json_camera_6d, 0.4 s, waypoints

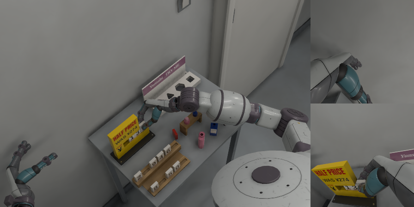R -56 93 1492, -52 81 28, -63 -58 51, 6, tips 22 44 153, 31 70 154, 6 72 154. L -401 164 1130, 46 -74 50, 84 19 -50, 119, tips 21 13 152, 30 -130 154, 6 -130 154. Camera 1346, -8 -59 -80
{"right": {"position": [-0.056, 0.093, 1.492], "rotation": [-0.578, -0.084, -0.812, -0.631, -0.584, 0.510], "gripper": 0.006, "thumb": [0.022, 0.044, 0.153], "index": [0.031, 0.070, 0.154], "middle": [0.006, 0.072, 0.154]}, "left": {"position": [-0.401, 0.164, 1.130], "rotation": [-0.275, -0.649, -0.709, 0.844, 0.190, -0.502], "gripper": 0.119, "thumb": [0.021, 0.013, 0.152], "index": [0.030, -0.130, 0.154], "middle": [0.006, -0.130, 0.154]}}

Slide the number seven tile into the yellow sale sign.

{"right": {"position": [-0.055, 0.097, 1.497], "rotation": [-0.576, -0.079, -0.814, -0.632, -0.589, 0.504], "gripper": 0.000, "thumb": [0.028, 0.074, 0.141], "index": [0.029, 0.050, 0.146], "middle": [0.007, 0.062, 0.150]}, "left": {"position": [-0.401, 0.164, 1.130], "rotation": [-0.276, -0.649, -0.709, 0.844, 0.190, -0.502], "gripper": 0.119, "thumb": [0.021, 0.013, 0.152], "index": [0.030, -0.130, 0.154], "middle": [0.006, -0.130, 0.154]}}
